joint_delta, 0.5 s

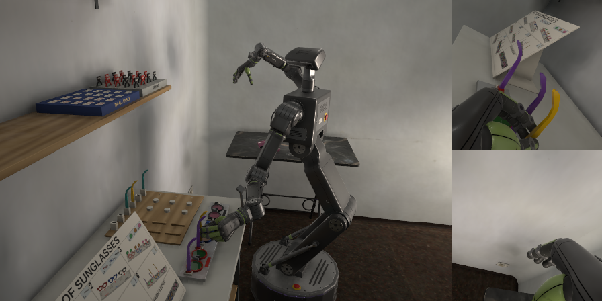R joints 118 43 -78 100 -95 97 -124, 481 -178 452, 0 0 -100, 100 0 0, 96, tips 15 -12 123, 21 106 124, 4 106 125, -13 107 122, -28 104 102. L joints 17 25 115 77 45 -57 -1, 125 808 70, 86 38 -33, 39 -92 -4, 1, tips 15 -39 125, 24 -56 125, 6 -55 126, -11 -43 56, -22 -42 51. Torso joints 454. Base. Camera -492 1716 782, 47 -81 -34, -86 -50 1

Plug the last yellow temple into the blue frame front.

L501499499500499500500513t500507500i500495500m500494499r500503507l500502505 B500500500
